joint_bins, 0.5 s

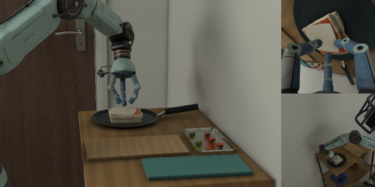R joints -45 45 64 -25 86 28, 421 326 63, -4 -47 -88, 90 36 -23, 30, tips 0 -23 146, 20 12 146, -20 11 146. Torso joints 152. Base. Camera 143 -1168 457, 21 95 -24, 98 -22 0

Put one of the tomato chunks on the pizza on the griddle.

127 127 123 132 129 126 62 128 126 128 130 129 128 126 129 128 128 128 128 128
